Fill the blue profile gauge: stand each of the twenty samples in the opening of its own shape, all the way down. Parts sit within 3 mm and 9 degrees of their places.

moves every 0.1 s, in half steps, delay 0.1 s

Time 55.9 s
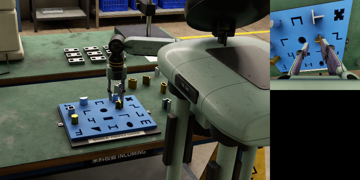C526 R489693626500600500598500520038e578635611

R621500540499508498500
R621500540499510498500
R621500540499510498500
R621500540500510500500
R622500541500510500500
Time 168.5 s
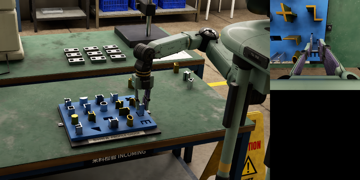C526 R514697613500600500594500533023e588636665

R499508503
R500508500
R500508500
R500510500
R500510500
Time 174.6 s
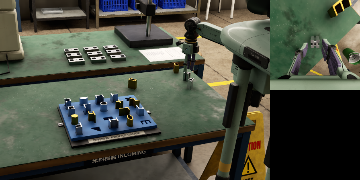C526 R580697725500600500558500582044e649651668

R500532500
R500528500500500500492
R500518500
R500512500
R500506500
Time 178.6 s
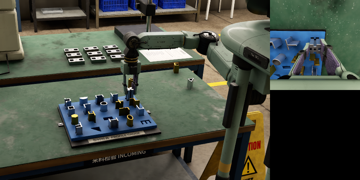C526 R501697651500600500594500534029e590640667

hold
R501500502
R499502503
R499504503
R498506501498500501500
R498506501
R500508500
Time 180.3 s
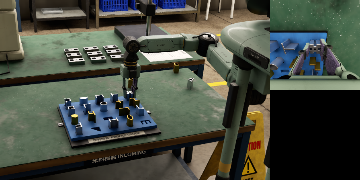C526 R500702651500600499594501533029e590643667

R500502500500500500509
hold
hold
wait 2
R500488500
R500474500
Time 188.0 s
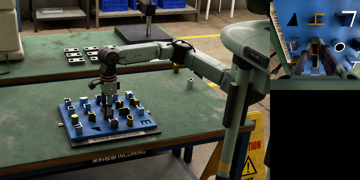C526 R478700604501600500467500594019e556645647

R500508500
R500508500
R500510500
R500508500
hold
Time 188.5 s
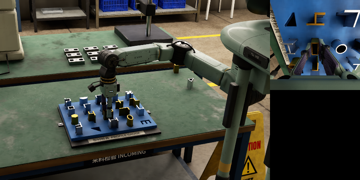C526 R478702604501600500467500594019e556646648

hold
R500502500500500500510
R500502500500500500509
R500500500
hold
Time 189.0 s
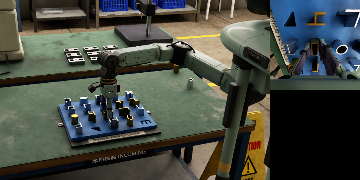C526 R478703604501600500467500594028e556646648

hold
hold
R500490500
R501476502
R503458505500498500500
R507448514500496500512
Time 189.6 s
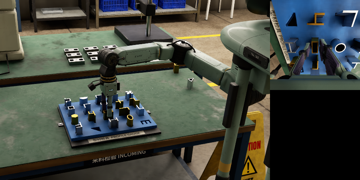C526 R478699604501600500466500594028e556645648

R523462536500492500500
R538480562502486499500
R552494586501480497500
R561498599501476497500
R566500608501474497500
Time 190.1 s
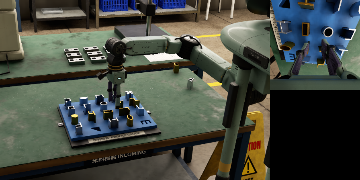C526 R487692618501600501455500589040e565641654

R567500610501474497500
R568500611501474497500
R568502611501474497500
R565500606503474496500
R566500608503474496500
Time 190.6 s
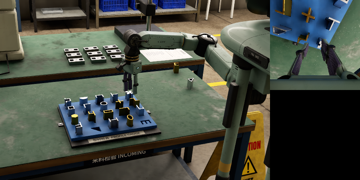C526 R504692647502600502435500576040e588643667

R566500608503474496500e575488516
R566500608503474496500e575482511
R567498610504474498500
R567500610502474499500
R566502608502474499500
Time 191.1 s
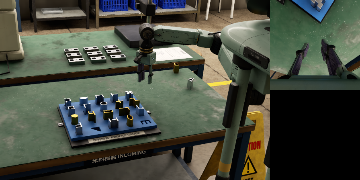C526 R522692676503600505419500559040e608642671

R567500610504474498500
R566500608504474498500
R566500608504474498500
R567500610504474498500
R565500606504474498500
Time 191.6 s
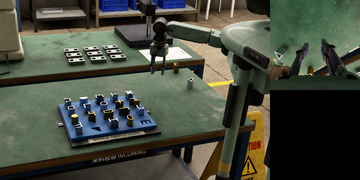C526 R539692705503600507408500538040e622644672

R565500606504474498500
R567500610504474498500
R566500608504474500500
R566500608504474500500
R560500602504476500500
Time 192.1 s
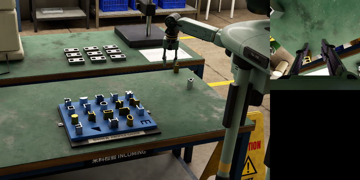C526 R557692733501599510401500516040e626645672

R554500594504476500500
R544502574504482498500
R528506551504488498500
R510510524
R502514508503496501500
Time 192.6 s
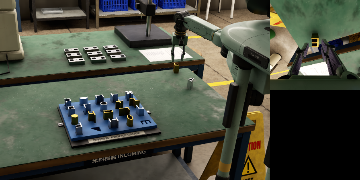C526 R569693753500599512400500500040e621646673

R498510501
R500504500500500500500
hold
hold
hold
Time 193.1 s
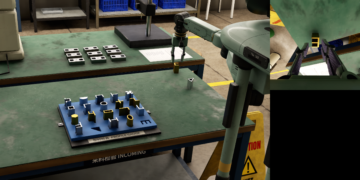C526 R569695753500599512400500499040e621647673

R498506501
R498516501
R498528501
R498534501
R498534501
R500530500500500500492
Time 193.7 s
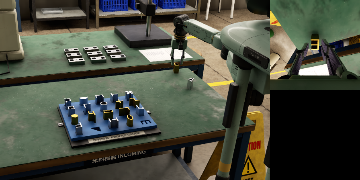C526 R568700753500599512400500499040e621650673

R500520500
R500512500
hold
hold
R500500500500500500483
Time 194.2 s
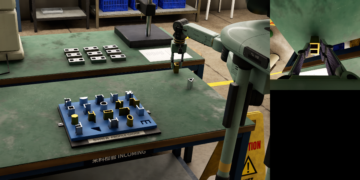C526 R568704753500599512400500499032e622652673

hold
R500502500
hold
hold
hold
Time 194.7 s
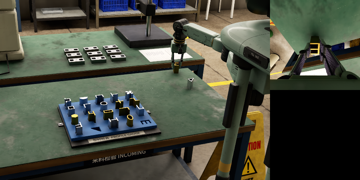C526 R568704753500599512400500499025e622652673

hold
hold
R498492496
R497478490500502500500
R490448471500506500500
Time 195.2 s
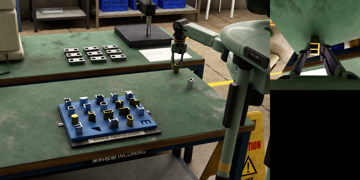C526 R568704753500599512400500499025e622652673

R482424446500512500500
R473414415500520500500
R466420394500526500500
R464446384498528501500
R460470377497528499500e525482492
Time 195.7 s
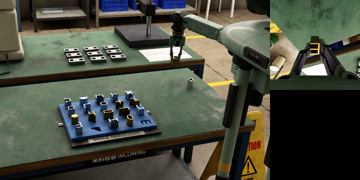C526 R563687737501599514401500513025e630642671

R459490375497528499500
R459498375497528499500
R460500377496530502500
R460500377496530502500
R459500375498528501500
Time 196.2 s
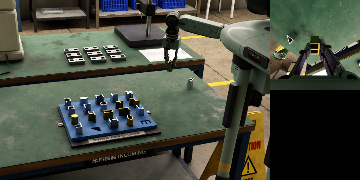C526 R553683705505599513407500537025e635638669

R458500373498528501500
R457500376498528501500
R457500376497530499500
R457500376497530499500
R458500373498530501500
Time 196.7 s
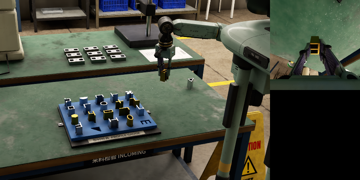C526 R543683673507599511420500559025e628633669

R459500375498528501500
R458500378498528501500
R458500373498528501500
R460500377498528501500e420482484
R460500377498528501500e409506488
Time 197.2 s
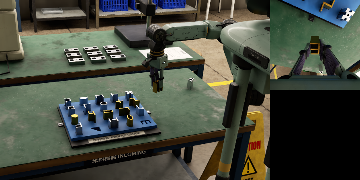C526 R532683640510599509437499578025e611626666

R458500378498530501500e404506483
R460502381498528501500e408494473
R463506387498526501500e408510473
R471522407500522500500e420526480
R477540433498516501500
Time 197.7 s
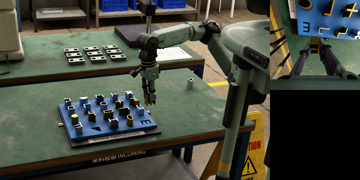C526 R522683608511599506459500591025e587626661

R487554462498510501500
R494556483
R498542496
R500524500
hold
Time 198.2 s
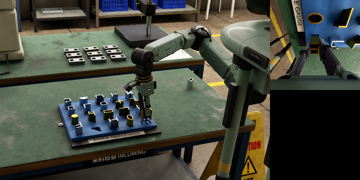C526 R519696599512599504466500594025e577632659

hold
hold
R500500500
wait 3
R500502500
R501504502502500499500
R501506502
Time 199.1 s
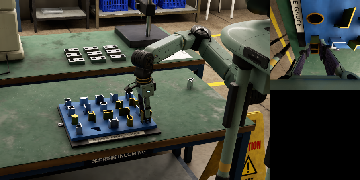C526 R519697599512599504466500594025e577632659

R500508500
R500508500
R500510500
R500510500
R500510500
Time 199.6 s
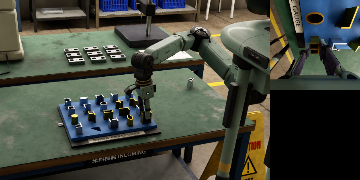C526 R519699599512599505466500594025e577633659

R500510500
R500510500
R500510500
R500506500
hold
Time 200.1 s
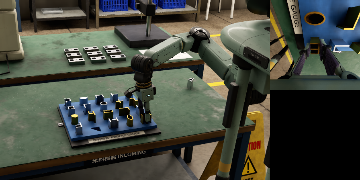C526 R519702599512599505466500594025e576634659

hold
R500502500500500500510
R500502500500500500509
hold
hold
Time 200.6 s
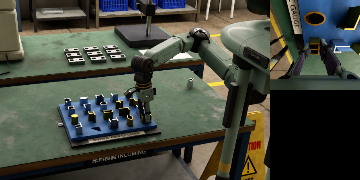C526 R519702599512599505466500594033e576634659

hold
R500498500
hold
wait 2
R500490500
R502476499
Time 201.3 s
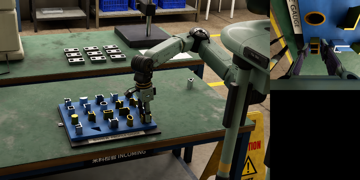C526 R519702599512599505466500594034e576634659

R503458501
R505450509500500500514
R515462526
R529482548
R547496575499500503500
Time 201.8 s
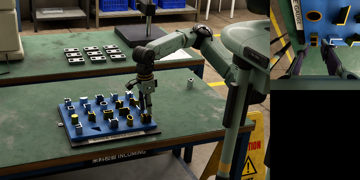C526 R520693601512599505466500594040e580630659

R560500595497498504500
R567500605497498504500
R568500607499498503500
R569500609e624528523
R569500611499498503500
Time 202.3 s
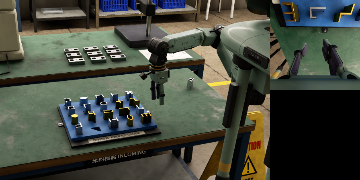C526 R535692625508600503465500594048e608634669

R566500608499498503500
R568500611499498503500
R567500610
R569502609499500503500e596504478
R569500609500498504500e590488470
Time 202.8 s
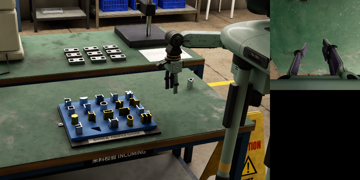C526 R553692654505600502464500593048e638641669

R569498611
R567500610501498502500
R567502610499498503500
R564500604
R560500597499500503500
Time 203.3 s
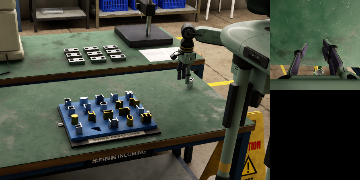C526 R571692682502600500462500593048e657643663

R544504574501500502500
R530510550501498502500
R514514524
R505516509
R498512501
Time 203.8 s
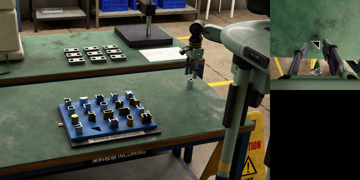C526 R582694700500600499461500592048e663647661

hold
hold
hold
hold
R500506500
R500514500
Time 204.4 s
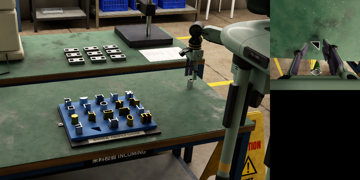C526 R582695700500600500461500592048e663647661

R500524500
R498532501
R497534499
R499530498500500500492
R500520500
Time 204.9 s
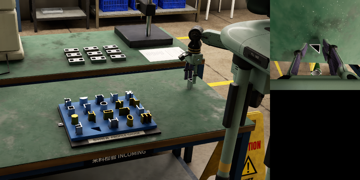C526 R582702700500600500461500592048e663650661

R500510500
R500504500
hold
R500500500500500500483
R500500500
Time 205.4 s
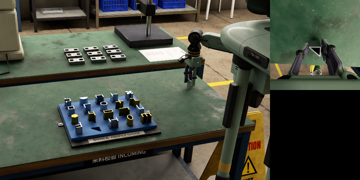C526 R582705700500600500461500592040e663652661

hold
hold
hold
hold
hold
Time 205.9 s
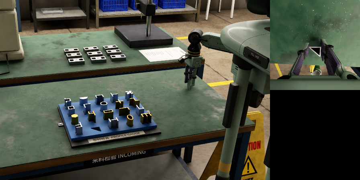C526 R582705700500600500461500592033e663652661

hold
R496492496500502500500
R487478487500506500500
R468450467500514500500
R449426447500520500500
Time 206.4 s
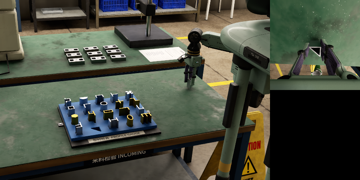C526 R580703699500600500463500593033e662650662

R428416429500528500500
R418424418500532500500
R413448412500534500500
R411472408498536501500
R408490407498538501500
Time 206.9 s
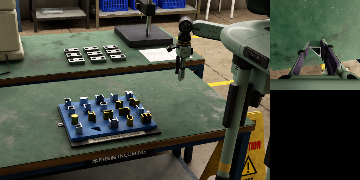C526 R562685680500600501487499599033e650637665

R410498411498536501500
R412500410500536500500
R412500410501536502500
R409500409501536502500e400500510
R409500409499538503500e393512509
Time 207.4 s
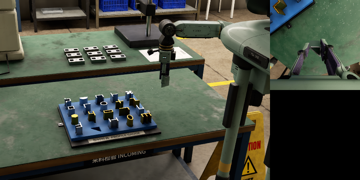C526 R539683656501600501520499598033e628628667

R410502411498538501500e391502497
R411500408498536501500e386508493
R411500408501536502500e386508484
R409500409501536502500e389496471
R409500409501536502500e392486459
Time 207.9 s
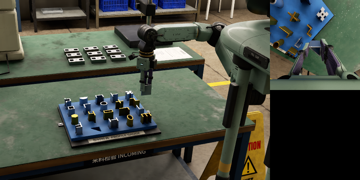C526 R515683632501600500551499586033e598630666

R412500410499536503500e393504458
R411500408499538503500e391518452
R409500409498538501500e394514441
R410500411500536500500e402502431
R410500411501536502500
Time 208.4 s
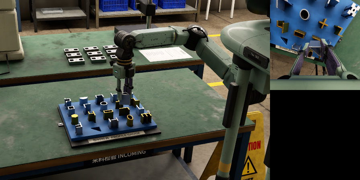C526 R492684608501600500577499564033e569631653

R413502412502536504500
R418506418499534503500
R432522431499528503500
R449540452501520502500
R471554474501510502500
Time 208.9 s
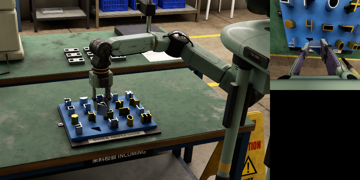C526 R470685586501600500592499538033e547632632

R487558491499504503500
R496546502
R499524503
R501508502
hold
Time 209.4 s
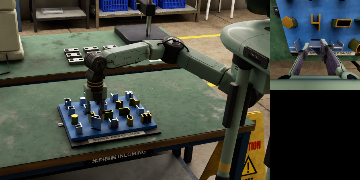C526 R466697582500600500594500534033e544637629

hold
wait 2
R500500500
R501502502501500497500
R501504502
R500506500
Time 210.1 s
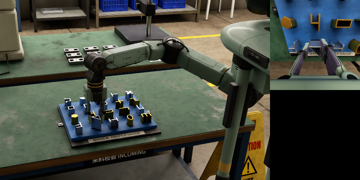C526 R466697582501600500594499534033e544637629

R500508500
R500508500
R500510500
R500510500
R500510500
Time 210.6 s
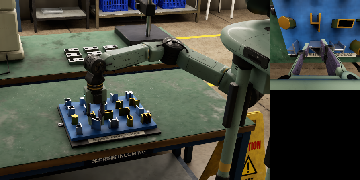C526 R466700582501600500594499534033e543638629

R500508500
R500510500
R500510500
R500508500
hold
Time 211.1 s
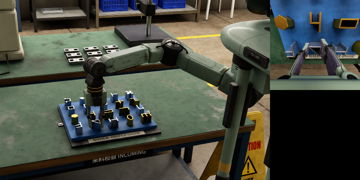C526 R466702582501600500594499534033e543640629

hold
R500502500500500500510
R500502500500500500509
hold
hold
hold
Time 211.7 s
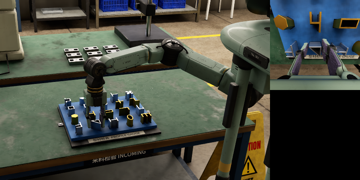C526 R466702582500600500594499534042e543640629

hold
R500490500
R500474500
R500446500
R502424499
R513412500500498500500
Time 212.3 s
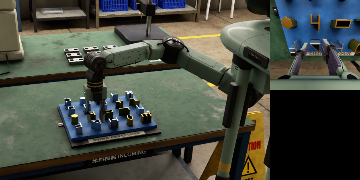C526 R466695582500600500594500534042e544637629

R529406499500494500540
R561408501500486500540
R590414501499480498540
R611436502499476498540e566464559
R614464500499476498540e555500564
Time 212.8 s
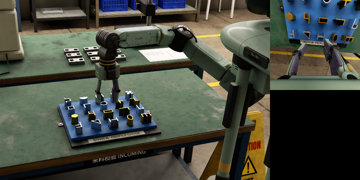C526 R481672583500600500590500544059e552624633

R595486501500480500540e538518553
R562496502500486500540
R534502501501492497539
hold
hold
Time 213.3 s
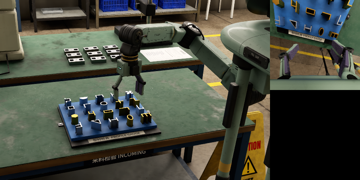C526 R499669583499600501583500556103e562625645

hold
R500500500
hold
hold
hold
